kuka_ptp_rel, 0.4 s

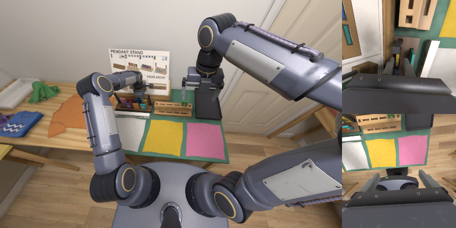R joints -30 14 9 86 -18 93 40, 370 -74 421, 0 0 -100, 0 -100 0, 110. L joints 10 56 6 63 -29 56 -83, 631 275 94, 9 -1 -100, -100 0 -9, 27. Torso joints 555. Base. Head 5 55. Camera 45 7 758, 57 5 -82, 9 -100 0

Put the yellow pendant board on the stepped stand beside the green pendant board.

L: PTP_REL {A1 -0.03, A2 1.08, A3 -0.45, A4 -0.23, A5 -0.44, A6 -0.80, A7 0.30}
